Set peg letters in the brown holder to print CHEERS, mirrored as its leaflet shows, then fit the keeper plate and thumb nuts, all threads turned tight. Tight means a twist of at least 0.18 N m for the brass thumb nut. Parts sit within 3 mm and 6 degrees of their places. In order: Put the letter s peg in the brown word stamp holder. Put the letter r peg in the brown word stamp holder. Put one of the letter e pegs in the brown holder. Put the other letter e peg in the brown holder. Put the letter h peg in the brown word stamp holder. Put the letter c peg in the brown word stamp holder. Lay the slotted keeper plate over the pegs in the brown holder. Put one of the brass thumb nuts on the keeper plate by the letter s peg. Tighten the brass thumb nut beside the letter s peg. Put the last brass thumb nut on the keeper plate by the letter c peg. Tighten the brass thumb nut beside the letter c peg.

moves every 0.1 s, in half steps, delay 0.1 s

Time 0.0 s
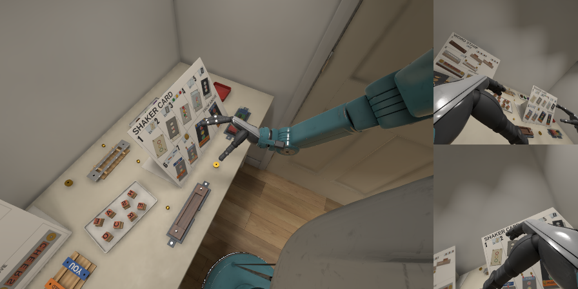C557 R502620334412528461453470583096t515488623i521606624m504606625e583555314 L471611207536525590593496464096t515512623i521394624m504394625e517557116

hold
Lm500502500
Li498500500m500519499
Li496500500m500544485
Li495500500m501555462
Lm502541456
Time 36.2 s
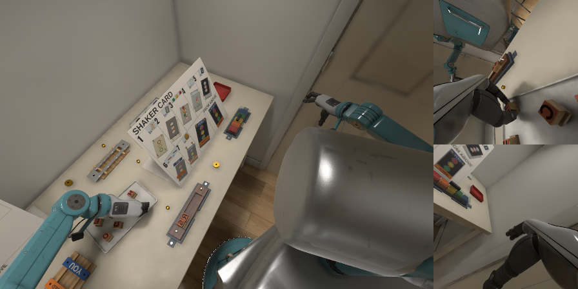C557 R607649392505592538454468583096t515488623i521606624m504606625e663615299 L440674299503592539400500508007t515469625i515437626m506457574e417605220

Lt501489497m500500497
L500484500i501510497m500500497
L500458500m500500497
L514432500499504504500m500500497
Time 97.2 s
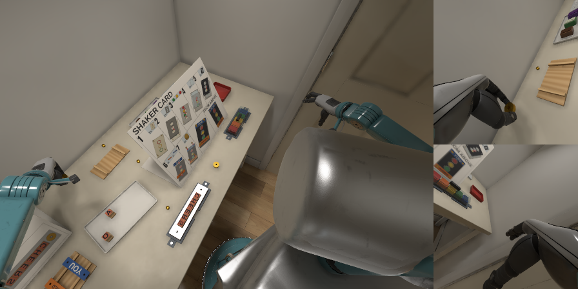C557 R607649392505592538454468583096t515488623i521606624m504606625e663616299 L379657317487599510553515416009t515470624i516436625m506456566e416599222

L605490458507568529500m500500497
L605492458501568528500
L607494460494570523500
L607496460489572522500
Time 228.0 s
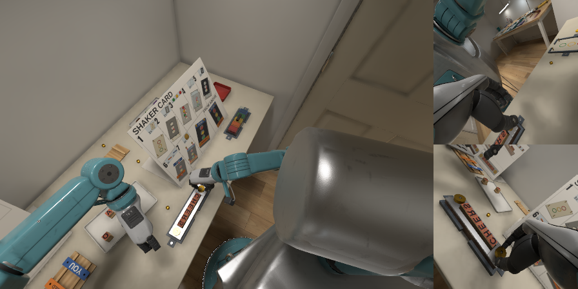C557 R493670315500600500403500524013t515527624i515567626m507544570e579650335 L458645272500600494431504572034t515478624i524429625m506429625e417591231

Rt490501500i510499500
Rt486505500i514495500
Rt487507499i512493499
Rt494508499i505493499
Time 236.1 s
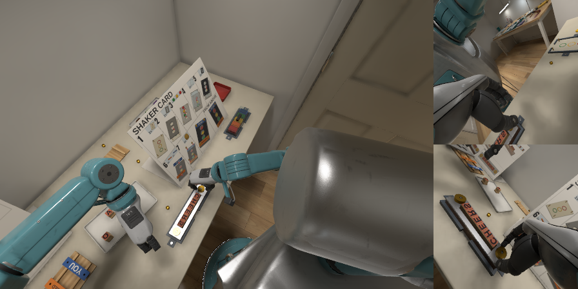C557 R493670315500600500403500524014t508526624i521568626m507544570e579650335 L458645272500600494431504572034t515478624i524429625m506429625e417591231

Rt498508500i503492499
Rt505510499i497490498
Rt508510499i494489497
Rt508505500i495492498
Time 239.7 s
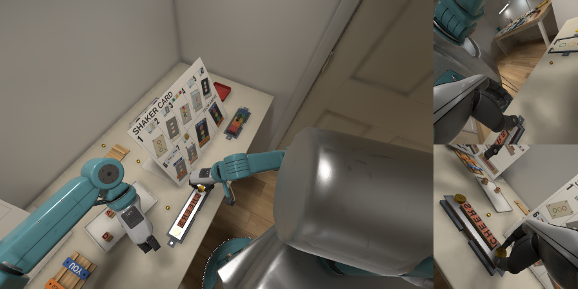C557 R493670315500600500403500524013t515527624i515567625m507544570e579650335 L458645272500600494431504572034t515478624i524429625m506429625e417591231

Rt487504500i512496500
Rt486507500i513493500
Rt491508499i508493499
Rt499509500i501492499
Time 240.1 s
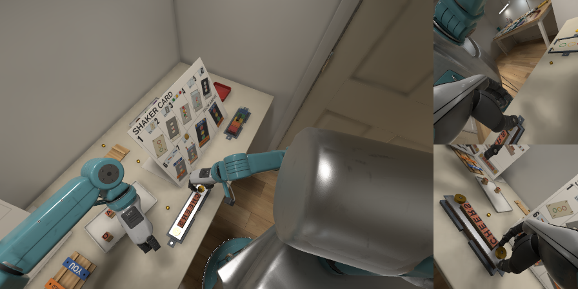C557 R493670315500600500403500524011t503529624i527565626m507544570e579650335 L458645272500600494431504572034t515478624i524429625m506429625e417591231

Rt506510499i496490498
Rt508509499i494489498
Rt508504499i496493498
Ri496494498
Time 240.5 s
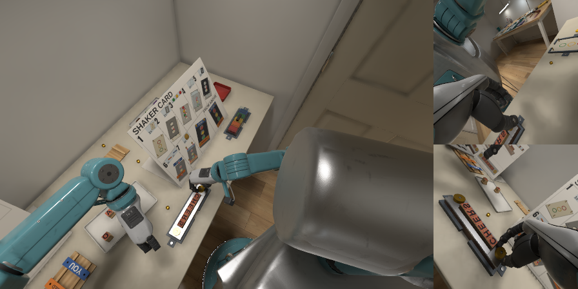C557 R493670315500600500403500524000t502537624i528559626m507544570e579650335 L458646272500600494431504572034t515478624i524429625m506429625e417591231

Rt508503499i495494497
Rt509503499i494494497
Rt510504499i493494497
Rt511505498i494494497
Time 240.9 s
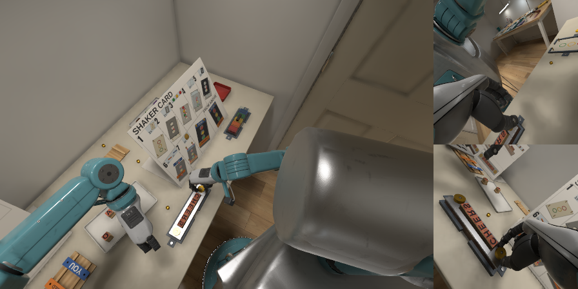C557 R492670315500600500403500524003t504534624i525561626m507544570e579650335 L458646272500600494431504572034t515478624i524429625m506429625e417591231

Rt511506498i495493497
Rt510508498i496492498
hold
Rt504498500i498501500
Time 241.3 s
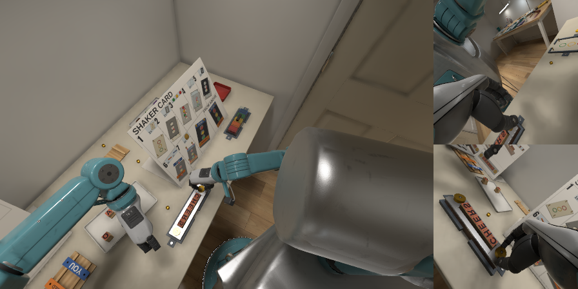C557 R493670315500600500403500524009t511530624i517564625m507544570e579650335 L458646272500600494431504572034t515478624i524429625m506429625e417591231

Rt503495500i499504500
Rt501495500i500504500
Rt495498500i505502500
Rt489502500i511498500
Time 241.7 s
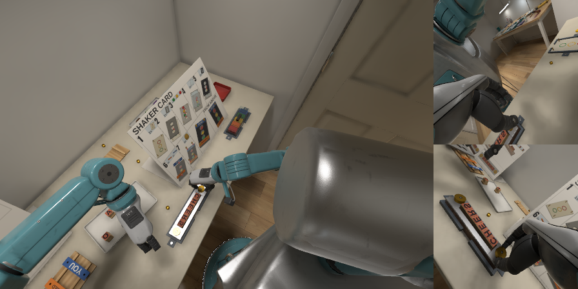C557 R493670315500600500403500524014t515526624i515567626m507544570e579650335 L458645272500600494431504572034t515478624i524429625m506429625e417591231

Rt486506500i514495500
Rt489508499i510493499
Rt496508500i504493499
Rt503509499i497491498
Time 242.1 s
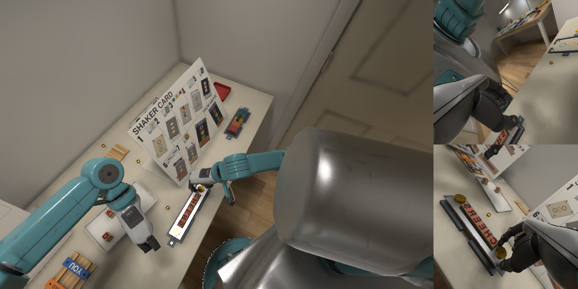C557 R493670315500600500403500524009t501530624i530564626m507544570e579650335 L458645272500600494431504572034t515478624i524429625m506429625e417591231

Rt507510499i494489498
Rt508506500
Rt508504500i496493498
Rt509504499i496494497
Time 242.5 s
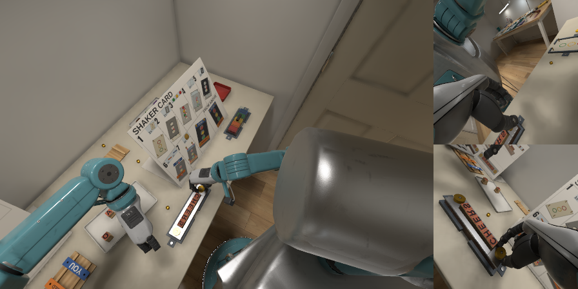C557 R493670315500600500403500524000t502536624i528560626m507544570e579650335 L458645272500600494431504572034t515478624i524429625m506429625e417591231

Rt509504499i495494497
Rt510504498i494494497
Rt511505498i494493497
Rt512506498i494493497
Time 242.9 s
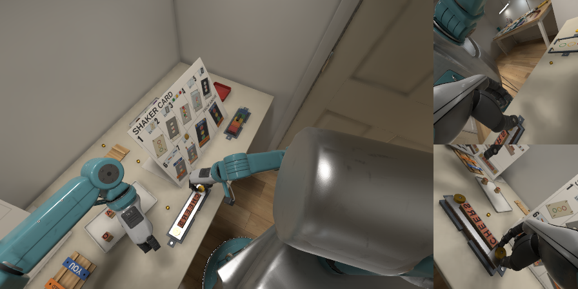C557 R493670315500600500403500524004t504534624i524562625m507544570e579650335 L458646272500600494431504572034t515478624i524429625m506429625e417591231

Ri495492497
Rt509507498i496491498
Rt505498500i497500500
Rt504496500i499503500
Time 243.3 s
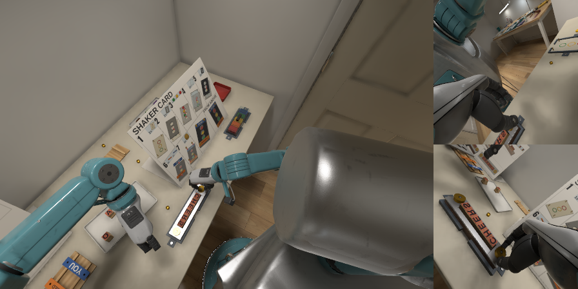C557 R493670315500600500403500524008t512531624i516564625m507544570e579650335 L458645272500600494431504572034t515478624i524429625m506429625e417591231

Rt502495500i500504500
Rt498497500i503503500
Rt491500500i509500500
Rt486504500i513496500
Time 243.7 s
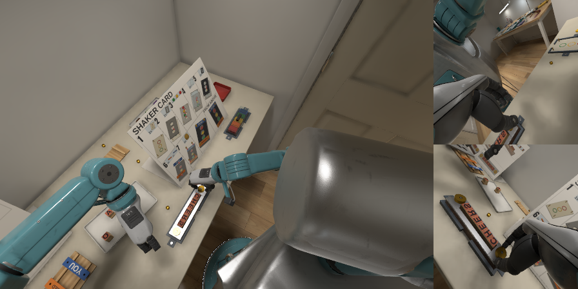C557 R493670315500600500403500524015t514526624i516568626m507544570e579650335 L458645271500600494431504572034t515478624i524429625m506429625e417591231

Rt487507500i513493500
Rt493508500i507493500
Rt501509500i500492499
Rt507510499i495489497
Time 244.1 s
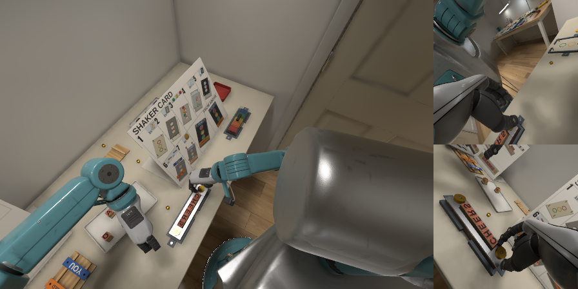C557 R493670315500600500403500524007t500531624i531563626m507544570e579650335 L458646272500600494431504572034t515478624i524429625m506429625e417591231

Rt508509499i494489497
Rt507504500i495492498
Rt508503500i495493498
Rt509503499i495493497
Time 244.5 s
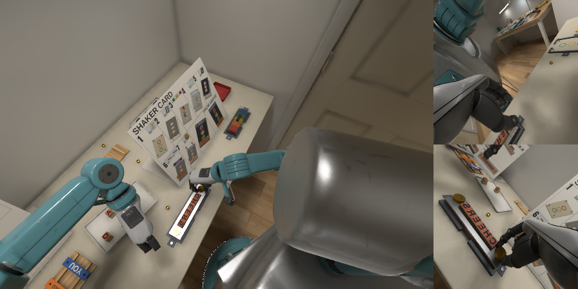C557 R492670315500600500403500524000t502537624i528560626m507544570e579650335 L458646272500600494431504572034t515478624i524429625m506429625e417591231

Rt510503499i494494497
Rt510504498i493493497
Rt511505498i494493497
Rt511506498i495492497
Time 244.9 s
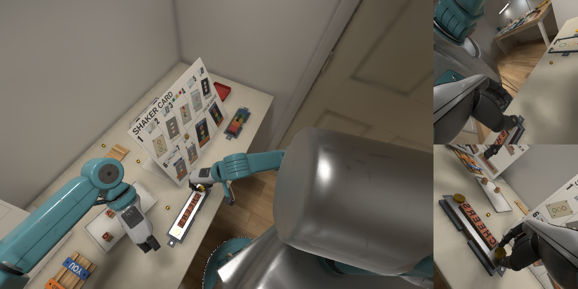C557 R492670315500600500403500524005t506533624i523563626m507544570e579650335 L458646272500600494431504572034t515478624i524429625m506429625e417591231

Rt510507498i496492497
hold
Rt504497500i498502500
Rt502494500i499505500
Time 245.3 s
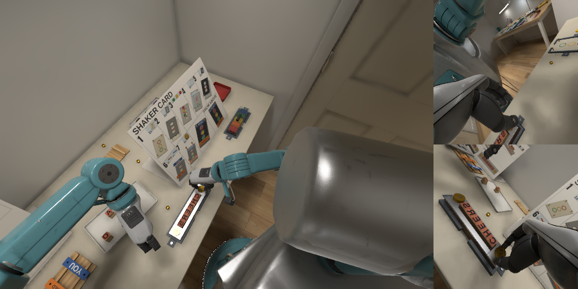C557 R493670315500600500403500524008t513531624i516564625m507544570e579650335 L458646272500600494431504572034t515478624i524429625m506429625e417591231

Rt500495500i501504500
Rt494498500i506501500
Rt488503500i512497500
Rt486507500i514494500
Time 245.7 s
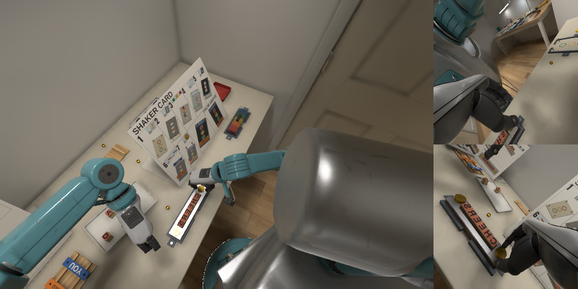C557 R493670315500600500403500524016t513525624i517568625m507544570e579650335 L458645271500600494431504572034t515478624i524429625m506429625e417591231

Rt491508500i510493500
Rt498508499i502492499
Rt505509499i496490498
Rt508510499i494489497
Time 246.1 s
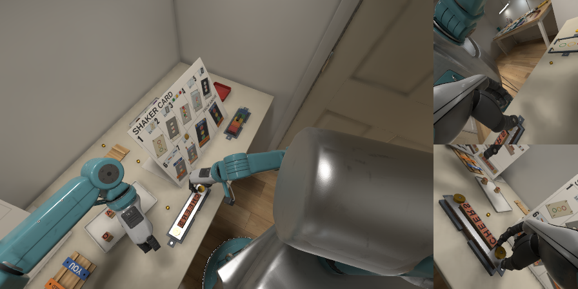C557 R493670315500600500403500524005t500533624i531562626m507544570e579650335 L458646272500600494431504572034t515478624i524429625m506429625e417591231

Rt507505500i495492498
Rt507504500
Rt508503499i495493497
Rt509503499i494493497
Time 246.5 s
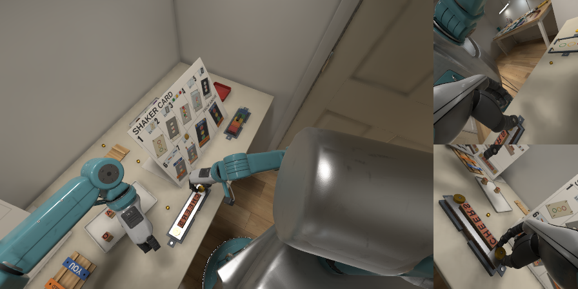C557 R492670315500600500403500524001t503537624i528560626m507544570e579650335 L458646272500600494431504572034t515478624i524429625m506429625e417591231

Rt510503499i493494497
Rt511504498i494493497
Rt511505498i494493497
Rt511507498
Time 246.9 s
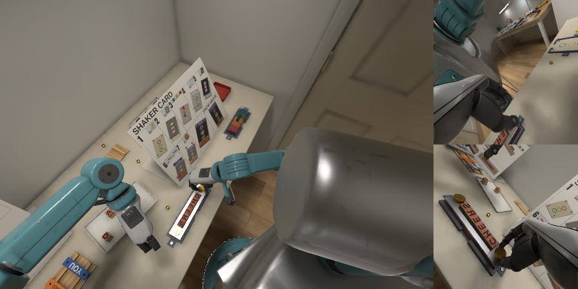C557 R492670315500600500403500524006t507533624i521563626m507544570e579650335 L458646272500600494431504572034t515478624i524429625m506429625e417591231

Ri497491498
Rt505498500i498501500
Rt503495500i499504500
Rt502494500i500504500
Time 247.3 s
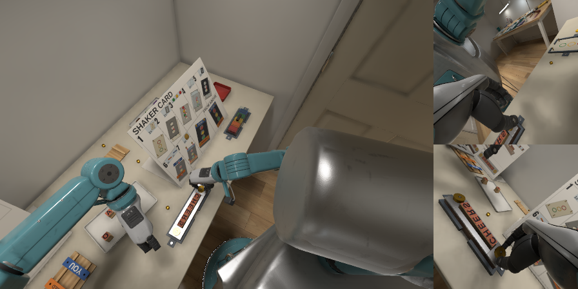C557 R493670315500600500403500524009t513531624i515565626m507544570e579650335 L458645272500600494431504572034t515478624i524429625m506429625e417591231

Rt497497500i504502500
Rt490501500i510499500
Rt486505500i514495500
Rt487507500i512493500
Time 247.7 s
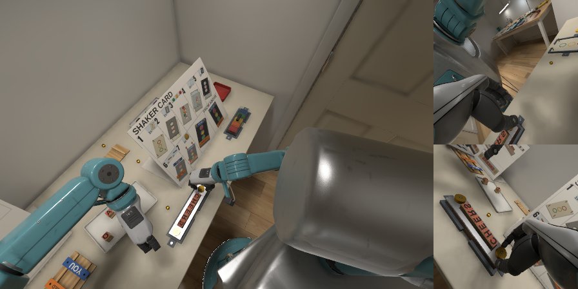C557 R493670315500600500403500524015t511526624i520568626m507544570e579650335 L458645272500600494431504572034t515478624i524429625m506429625e417591231

Rt494508500i505493499
Rt502509499i498491498
Rt508510499i494489497
Rt509506500
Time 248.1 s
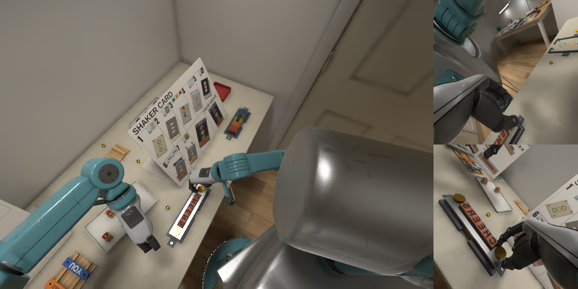C557 R493670315500600500403500524003t500534624i530561625m507544570e579650335 L458646272500600494431504572034t515478624i524429625m506429625e417591231

hold
Rt508503500i495493498
Rt509503499
Rt510503498i494494497
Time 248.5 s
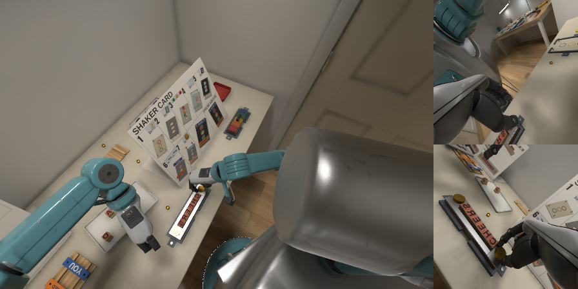C557 R492670315500600500403500524001t503536624i528560625m507544570e579650335 L458646272500600494431504572034t515478624i524429625m506429625e417591231

Rt511504498i494493497
Rt511505498i493493497
Rt510506498i494492497
Rt509508498
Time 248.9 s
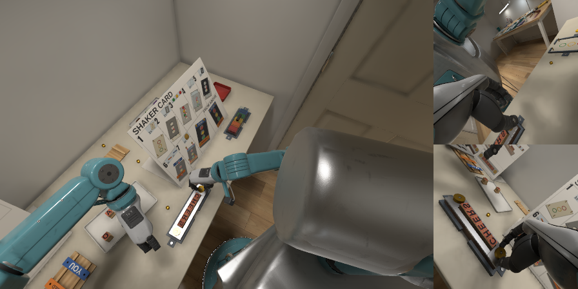C557 R492670315500600500403500524007t509532624i521563626m507544570e579650335 L458646272500600494431504572034t515478624i524429625m506429625e417591231

Rt504499500i497500500
Rt503497500i499503500
Rt502495500i499504500
Rt499496500i502503500
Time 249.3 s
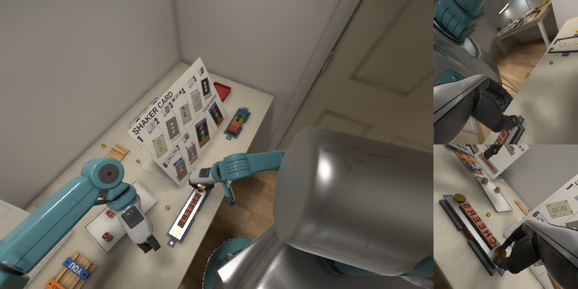C557 R493670315500600500403500524011t514529624i515566626m507544570e579650335 L458645272500600494431504572034t515478624i524429625m506429625e417591231

Rt492499500i507501500
Rt487503500i513497500
Rt486507500i513493500
Rt491508500i508492500
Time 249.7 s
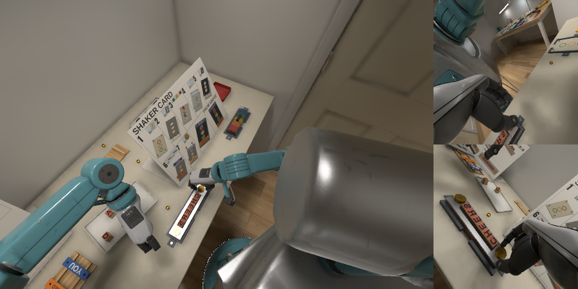C557 R493670315500600500403500524014t508526624i523568626m507544570e579650335 L458645272500600494431504572034t515478624i524429625m506429625e417591231

Rt499509500i501492499
Rt506510499i496490498
Rt508510499i494489497
Rt507504500i495493498
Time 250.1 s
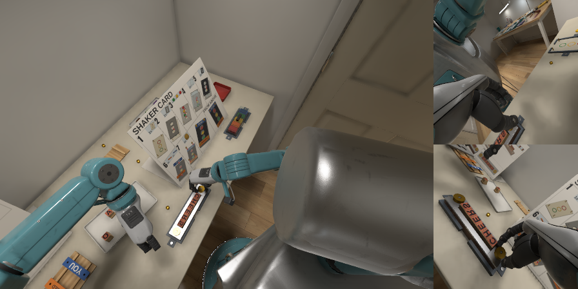C557 R492670315500600500403500524000t502536624i529560625m507544570e579650335 L458646272500600494431504572034t515478624i524429625m506429625e417591231

Rt507503500
Rt508503499i495494497
Rt509503498i494494497
Rt511504498i494494497
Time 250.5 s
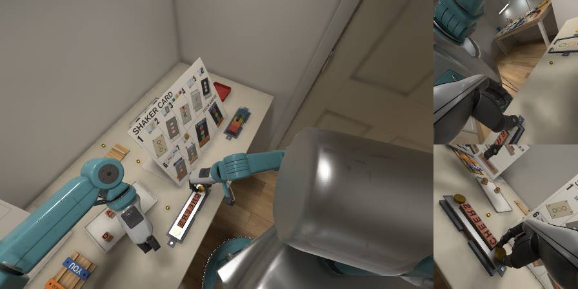C557 R492670315500600500403500524001t503536624i527560626m507544570e579650335 L458646272500600494431504572034t515478624i524429625m506429625e417591231

Rt511505498i494493497
Rt511506498i495492497
Ri495492498
Rt508508498
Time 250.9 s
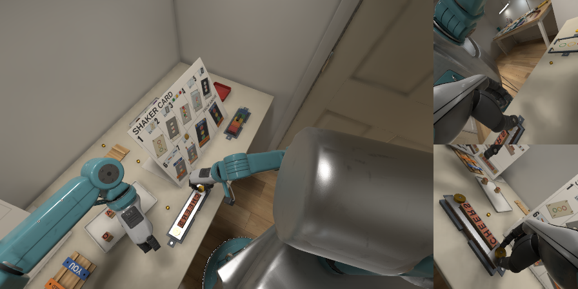C557 R493670315500600500403500524007t509531624i519564625m507544570e579650335 L458646272500600494431504572034t515478624i524429625m506429625e417591231

Rt504498500i497501500
R500500500t503495500i499504500
Ri501504500
Rt496497500i506502500
